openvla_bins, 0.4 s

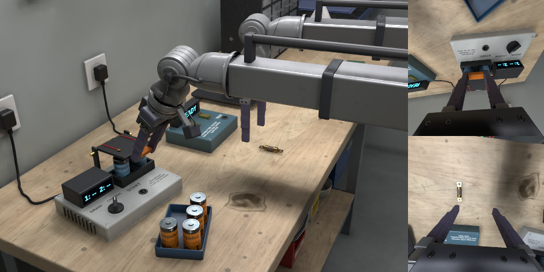R 119 -18 1100, 3 88 47, -49 43 -76, 80. L -126 32 961, -35 63 69, -62 39 -68, 36. Camera 597, -3 -88 -47

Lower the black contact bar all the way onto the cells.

128 128 128 128 128 128 255 128 130 129 124 130 125 96
